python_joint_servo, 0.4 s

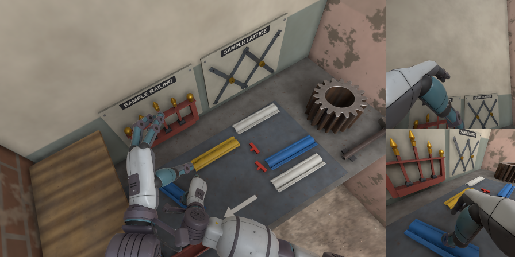R joints 32 0 -54 92 -25 -85 109, 643 176 66, 37 34 -87, 69 -73 1, 39, tips 22 17 153, 22 98 150, 9 54 91. L joints 28 16 0 140 26 -67 40, 613 138 527, 62 -57 -54, -75 -23 -62, 119, tips 21 14 152, 30 -130 154, 6 -130 154. Torso joints 553. Camera 333 84 1017, 52 -1 -85, -28 -95 -16
right.servo_j([0.566, 0.003, -0.935, 1.600, -0.431, -1.491, 1.902])
right.gripper.move(0.039)
right.move_thumb(0.022, 0.017, 0.153)
right.move_index(0.022, 0.098, 0.150)
right.move_middle(0.009, 0.054, 0.091)
left.servo_j([0.490, 0.286, -0.007, 2.448, 0.445, -1.177, 0.699])
left.gripper.move(0.119)
left.move_thumb(0.021, 0.014, 0.152)
left.move_index(0.030, -0.130, 0.154)
left.move_middle(0.006, -0.130, 0.154)
torso.move(0.553)

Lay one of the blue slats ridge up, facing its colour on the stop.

right.servo_j([0.589, -0.023, -1.078, 1.479, -0.522, -1.469, 2.237])
right.gripper.move(0.044)
right.move_thumb(0.022, 0.014, 0.150)
right.move_index(0.021, 0.102, 0.150)
right.move_middle(0.009, 0.054, 0.093)
left.servo_j([0.488, 0.286, -0.007, 2.448, 0.445, -1.176, 0.698])
left.move_thumb(0.021, 0.013, 0.152)
